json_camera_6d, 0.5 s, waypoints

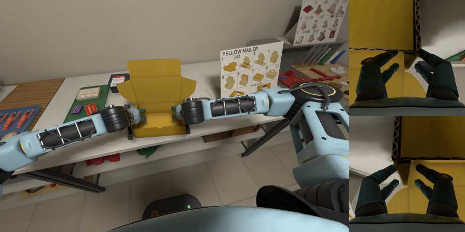R 42 -22 584, -7 -5 100, -99 8 -7, 36, tips 19 -26 131, 19 26 131, -19 26 131, -19 -26 131. L -189 -3 570, -6 -6 100, -99 10 -5, 35, tips 18 26 131, 19 -26 131, -19 -25 131, -19 26 131. Base. Head -10 50. Camera 503, 0 -64 -77
{"right": {"position": [0.042, -0.022, 0.584], "rotation": [0.076, 0.996, 0.051, -0.994, 0.080, -0.069], "gripper": 0.036, "thumb": [0.019, -0.026, 0.131], "index": [0.019, 0.026, 0.131], "middle": [-0.019, 0.026, 0.131], "ring": [-0.019, -0.026, 0.131]}, "left": {"position": [-0.189, -0.003, 0.570], "rotation": [0.093, 0.994, 0.065, -0.994, 0.097, -0.052], "gripper": 0.035, "thumb": [0.018, 0.026, 0.131], "index": [0.019, -0.026, 0.131], "middle": [-0.019, -0.025, 0.131], "ring": [-0.019, 0.026, 0.131]}, "base": [0.000, 0.000, 0.000], "head": [-0.182, 0.878]}

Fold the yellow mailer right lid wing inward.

{"right": {"position": [0.048, -0.038, 0.558], "rotation": [0.088, 0.992, -0.087, -0.994, 0.083, -0.066], "gripper": 0.036, "thumb": [0.019, -0.026, 0.131], "index": [0.019, 0.025, 0.131], "middle": [-0.019, 0.025, 0.131], "ring": [-0.019, -0.026, 0.131]}, "left": {"position": [-0.160, -0.042, 0.532], "rotation": [0.104, 0.954, -0.281, -0.994, 0.093, -0.054], "gripper": 0.035, "thumb": [0.018, 0.026, 0.130], "index": [0.019, -0.026, 0.131], "middle": [-0.019, -0.025, 0.131], "ring": [-0.019, 0.026, 0.131]}, "base": [0.000, 0.000, 0.000], "head": [-0.181, 0.879]}
